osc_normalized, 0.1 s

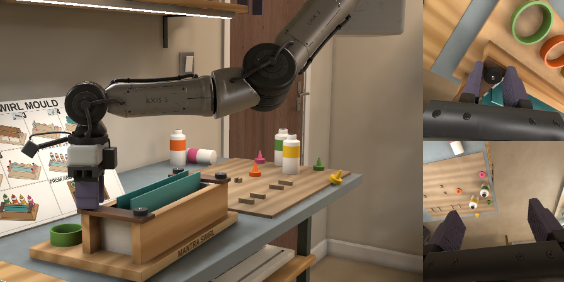R 250 -500 516, 0 0 -100, -49 -87 0, 94. L 562 513 121, 0 -1 -100, 3 -100 1, 31. Base. Camera 307 1485 388, 4 -99 -16, -100 -4 0

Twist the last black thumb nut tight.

[0.000, 0.000, 0.000, 0.000, 0.000, 0.000, -1.00, -0.004, 0.000, 0.001, -0.001, -0.001, 0.316, 0.34, 0.000, 0.000, 0.000]
